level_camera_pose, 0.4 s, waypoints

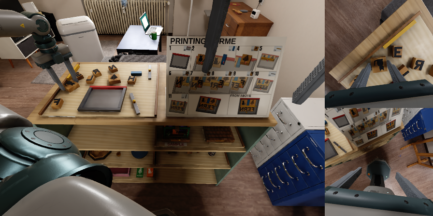R 139 138 196, 0 100 0, 83 0 -56, 128. L -446 436 565, 0 100 0, 54 0 84, 60. Base. Camera 471, 0 73 68, 100 0 0
R535534299500600500583500444128 L388609391500600500554500584060 B500500500

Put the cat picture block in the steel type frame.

L388608391500600500554500584051
